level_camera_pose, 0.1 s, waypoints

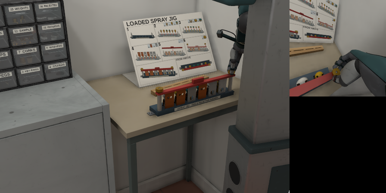R 334 444 1196, -22 98 -1, 40 9 91, 17, tips 8 31 123, 25 61 125, 6 65 125. Base. Camera 551, -1 42 91, 100 2 0
R584611549478598499540509591017t500500500i500500500m500500500 B500500500

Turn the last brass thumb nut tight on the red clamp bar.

R584611549478598498540510591002t516525491i497488495m500485494
